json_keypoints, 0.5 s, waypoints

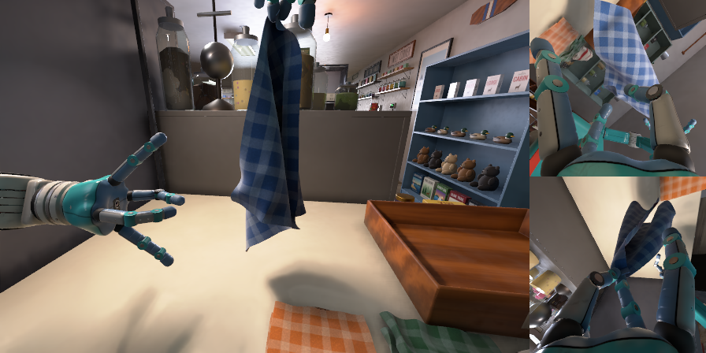R 467 43 437, 43 12 -89, -44 89 -10, 0, tips 0 -5 124, 76 0 122, 0 3 127, -76 0 122. L 425 190 185, 24 -97 -8, 97 25 -5, 28, tips 0 20 123, 93 0 112, 0 -20 123, -96 0 108. Base. Head 9 17. Camera 168 14 317, 94 14 -30, 15 -99 0
{"right": {"points": [414.7, 28.7, 544.3, 471.3, 33.9, 438.1, 462.4, 51.7, 436.1], "thumb": [0.0, -4.5, 124.4], "index": [75.5, 0.0, 122.1], "middle": [0.0, 3.0, 126.5], "ring": [-75.8, 0.0, 121.8]}, "left": {"points": [396.0, 306.5, 194.5, 448.2, 196.3, 183.9, 402.1, 184.6, 186.4], "thumb": [0.0, 20.5, 123.4], "index": [92.5, 0.0, 111.8], "middle": [0.0, -20.5, 122.9], "ring": [-96.5, 0.0, 108.2]}, "base": [0.0, 0.0, 0.000], "head": [0.150, 0.300]}

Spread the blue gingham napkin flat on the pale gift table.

{"right": {"points": [416.5, 28.8, 545.2, 469.8, 33.1, 437.3, 464.5, 52.4, 437.3], "thumb": [0.0, 12.9, 114.0], "middle": [0.0, -24.8, 109.5], "ring": [-75.8, 0.0, 121.9]}, "left": {"points": [378.7, 306.7, 192.4, 439.3, 200.8, 182.4, 394.0, 185.6, 183.9], "thumb": [0.0, 20.9, 123.0], "index": [95.8, 0.0, 108.8], "middle": [0.0, -20.9, 122.6], "ring": [-96.6, 0.0, 108.1]}, "base": [-0.6, 0.0, 0.000], "head": [0.152, 0.307]}
